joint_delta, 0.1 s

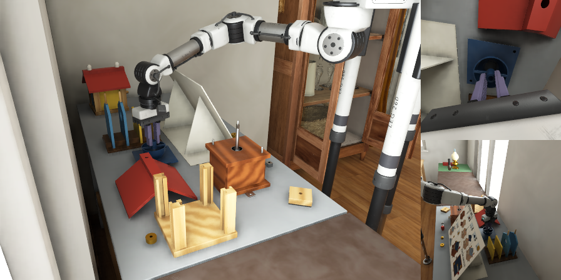R joints 47 94 -108 88 -85 72 -91, 801 -52 834, 1 0 -100, 76 65 1, 18. Torso joints 668. Base. Camera 690 932 1288, -7 -90 -42, -100 8 0

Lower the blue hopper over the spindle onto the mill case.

R503513511505512512499482 B500500500
